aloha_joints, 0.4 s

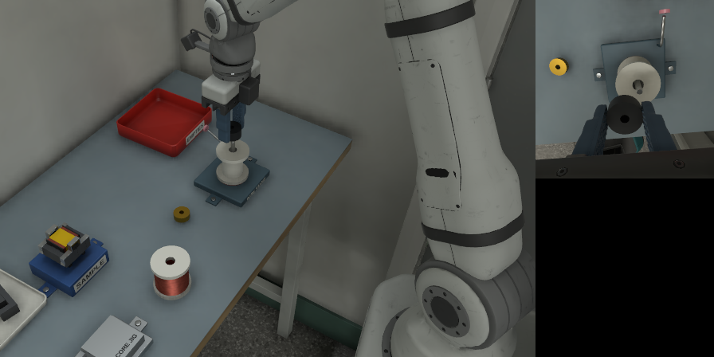R joints 33 26 107 0 48 -22, 484 -277 150, -1 0 -100, -19 -98 0, 35. Torso joints 484. Base. Camera 188 480 821, 20 -69 -70, -94 -33 5
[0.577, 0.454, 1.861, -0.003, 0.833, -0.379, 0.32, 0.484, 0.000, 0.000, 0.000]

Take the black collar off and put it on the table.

[0.441, 0.374, 2.070, -0.001, 0.706, -0.245, 0.25, 0.483, 0.000, 0.000, 0.000]
